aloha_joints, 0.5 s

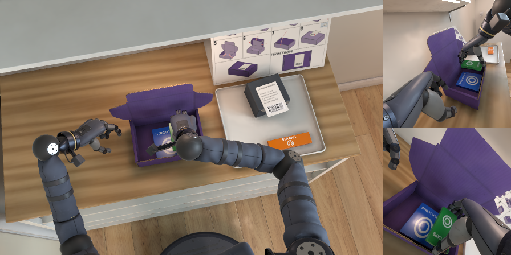R joints 55 17 -61 106 23 -101 66, 538 -24 904, 0 -1 -100, 100 -6 0, 90, tips 15 -10 124, 21 95 125, 4 96 125, -13 95 122, -27 90 109. L joints 35 21 -2 90 70 -96 -20, 556 183 932, -19 -40 -90, -68 71 -17, 29, tips 15 -17 125, 15 -77 125, 6 -44 74, -10 -40 66, -21 -39 59. Torso joints 664. Base. Camera 152 39 2115, 31 -9 -95, -25 -97 1
[0.615, 0.375, -0.036, 1.562, 1.228, -1.674, -0.352, 0.30, 0.015, -0.017, 0.125, 0.015, -0.077, 0.125, 0.006, -0.044, 0.074, -0.010, -0.040, 0.066, -0.021, -0.039, 0.059, 0.955, 0.300, -1.065, 1.853, 0.407, -1.767, 1.150, 0.94, 0.015, -0.010, 0.124, 0.021, 0.095, 0.125, 0.004, 0.096, 0.125, -0.013, 0.095, 0.122, -0.027, 0.090, 0.109, 0.664, 0.000, 0.000, 0.000]

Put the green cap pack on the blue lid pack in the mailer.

[0.615, 0.375, -0.035, 1.562, 1.229, -1.674, -0.352, 0.30, 0.015, -0.016, 0.125, 0.015, -0.076, 0.125, 0.006, -0.044, 0.074, -0.010, -0.040, 0.066, -0.021, -0.039, 0.059, 0.904, 0.208, -1.132, 1.692, 0.312, -1.638, 1.171, 0.78, 0.014, 0.004, 0.127, 0.021, 0.087, 0.126, 0.004, 0.091, 0.125, -0.013, 0.093, 0.121, -0.028, 0.091, 0.108, 0.664, 0.000, 0.000, 0.000]
